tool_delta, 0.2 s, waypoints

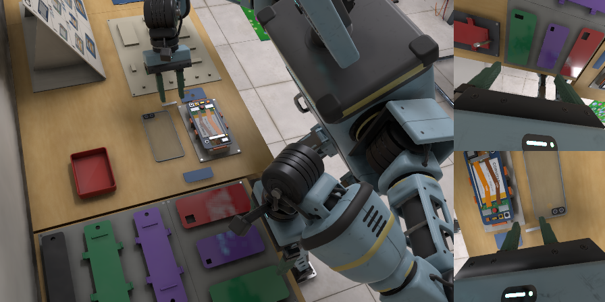R -66 819 813, 15 91 -39, -93 0 -36, 39. L 144 715 360, 0 100 0, -36 0 93, 110. Base. Camera 867, 7 79 61, 100 -9 0

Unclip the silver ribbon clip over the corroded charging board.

R543482500500500500507 L500500500 B500500500
